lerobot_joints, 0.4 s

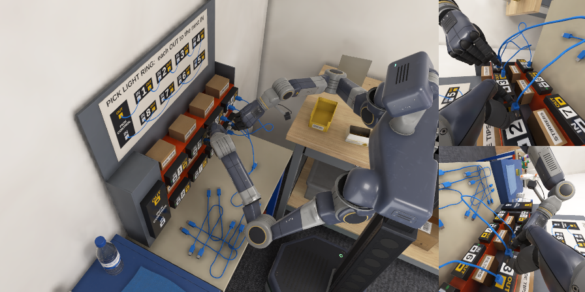R joints 42 75 -77 101 -112 50 132, 569 -55 295, 71 0 -71, 0 100 0, 3, tips 16 35 124, 16 60 126, 6 45 62, -10 43 56, -22 42 51. L joints 23 55 -46 81 59 -65 -77, 642 53 268, 70 -4 -71, 4 100 -2, 2, tips 16 -35 124, 16 -59 126, 6 -45 62, -10 -43 56, -22 -42 51. Torso joints 654. Base. Camera 193 839 1280, 30 -58 -76, -89 -46 1
{"right_j1.pos": 42.0, "right_j2.pos": 75.0, "right_j3.pos": -77.3, "right_j4.pos": 100.9, "right_j5.pos": -112.2, "right_j6.pos": 49.7, "right_j7.pos": 132.0, "right_grip.pos": 3, "right_thumb_x.pos": 15.5, "right_thumb_y.pos": 35.1, "right_thumb_z.pos": 124.3, "right_index_x.pos": 16.0, "right_index_y.pos": 60.4, "right_index_z.pos": 125.5, "right_middle_x.pos": 6.3, "right_middle_y.pos": 44.8, "right_middle_z.pos": 62.2, "right_ring_x.pos": -10.0, "right_ring_y.pos": 43.3, "right_ring_z.pos": 55.5, "right_little_x.pos": -22.0, "right_little_y.pos": 42.0, "right_little_z.pos": 50.6, "left_j1.pos": 23.2, "left_j2.pos": 54.8, "left_j3.pos": -45.9, "left_j4.pos": 81.3, "left_j5.pos": 59.4, "left_j6.pos": -64.5, "left_j7.pos": -76.9, "left_grip.pos": 2, "left_thumb_x.pos": 15.9, "left_thumb_y.pos": -34.9, "left_thumb_z.pos": 123.9, "left_index_x.pos": 15.7, "left_index_y.pos": -59.2, "left_index_z.pos": 125.7, "left_middle_x.pos": 6.5, "left_middle_y.pos": -44.8, "left_middle_z.pos": 62.2, "left_ring_x.pos": -10.3, "left_ring_y.pos": -42.9, "left_ring_z.pos": 56.0, "left_little_x.pos": -22.0, "left_little_y.pos": -41.8, "left_little_z.pos": 50.7, "t1.pos": 653.6, "forward.pos": 0.0, "left.pos": 0.0, "turn_left.pos": 0.0}

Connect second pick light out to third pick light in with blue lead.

{"right_j1.pos": 42.2, "right_j2.pos": 75.2, "right_j3.pos": -77.2, "right_j4.pos": 101.3, "right_j5.pos": -112.2, "right_j6.pos": 49.9, "right_j7.pos": 132.3, "right_grip.pos": 0, "right_thumb_x.pos": 17.9, "right_thumb_y.pos": 52.0, "right_thumb_z.pos": 118.3, "right_index_x.pos": 18.4, "right_index_y.pos": 44.5, "right_index_z.pos": 119.6, "right_middle_x.pos": 6.2, "right_middle_y.pos": 44.8, "right_middle_z.pos": 63.0, "right_ring_x.pos": -10.1, "right_ring_y.pos": 43.6, "right_ring_z.pos": 55.3, "right_little_x.pos": -21.6, "right_little_y.pos": 42.0, "right_little_z.pos": 50.6, "left_j1.pos": 23.4, "left_j2.pos": 54.6, "left_j3.pos": -46.0, "left_j4.pos": 81.8, "left_j5.pos": 59.3, "left_j6.pos": -64.8, "left_j7.pos": -76.6, "left_grip.pos": 0, "left_thumb_x.pos": 21.9, "left_thumb_y.pos": -68.0, "left_thumb_z.pos": 106.9, "left_index_x.pos": 22.6, "left_index_y.pos": -25.2, "left_index_z.pos": 107.6, "left_middle_x.pos": 6.4, "left_middle_y.pos": -44.9, "left_middle_z.pos": 62.1, "left_ring_x.pos": -10.4, "left_ring_y.pos": -43.2, "left_ring_z.pos": 55.9, "left_little_x.pos": -21.3, "left_little_y.pos": -41.0, "left_little_z.pos": 50.9, "t1.pos": 653.6, "forward.pos": -0.2, "left.pos": 0.0, "turn_left.pos": 0.0}
